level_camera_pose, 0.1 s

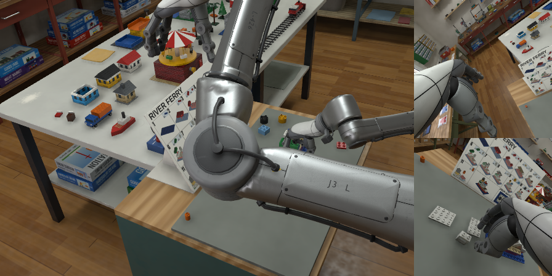R 230 851 1001, -1 100 1, -81 -2 58, 27, tips 15 29 134, 25 72 136, 7 73 135, -11 43 71. L -65 358 765, 0 100 0, 91 0 -42, 104, tips 9 10 133, 25 -112 135, 6 -113 135, -11 -113 131. Base. Camera 957, -4 60 80, 100 6 0
R557713500499600501419498558027t500500500i500500500m500500500r500500500 L484589441500600500591500458104t500500500i500500500m500500500r500500500 B500500500

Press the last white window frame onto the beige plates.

R558715497499600500419499559027r500500499
